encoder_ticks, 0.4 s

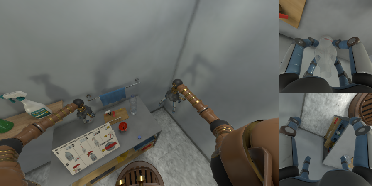R joints 65 49 -81 92 48 -98 -69, 663 -415 227, 0 0 -100, 0 100 0, 195, tips 0 -110 179, 109 0 179, 0 109 179, -109 0 179. L joints 65 63 -107 84 53 -70 36, 679 470 127, 11 13 -98, -99 -8 -13, 67, tips 0 43 178, 43 0 178, 0 -43 178, -43 0 178. Torso joints 574. Base. Camera 116 -11 1038, 67 -10 -74, -14 -99 0
2787,2600,1128,3095,2598,932,1258,195,0,-110,179,109,0,179,0,109,179,-109,0,179,2784,2761,827,3001,2646,1256,2460,67,0,43,178,43,0,178,0,-43,178,-43,0,178,574,0,0,2048

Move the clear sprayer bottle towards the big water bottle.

2787,2600,1128,3096,2599,932,1258,195,0,-110,179,109,0,179,0,109,179,-109,0,179,2840,2785,835,3170,2650,1173,2567,52,0,37,176,32,0,175,0,-33,175,-32,0,175,573,0,0,2048
